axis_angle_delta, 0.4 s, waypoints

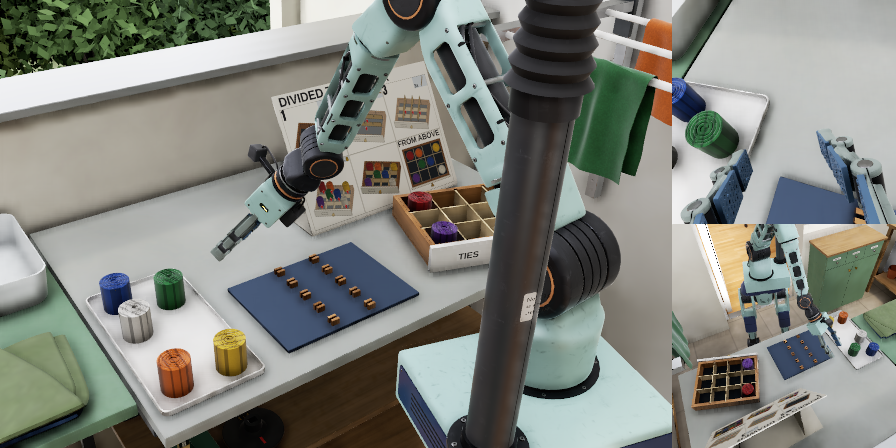R 571 282 105, 45 46 -77, 71 -71 0, 68. Base. Camera -555 484 816, 81 -29 -51, -33 -94 1

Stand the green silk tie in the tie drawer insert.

position: -2.6 11.2 -0.6; rotation: 0.01 -0.06 1.00 7.0
base: 0.0 0.0 0.0
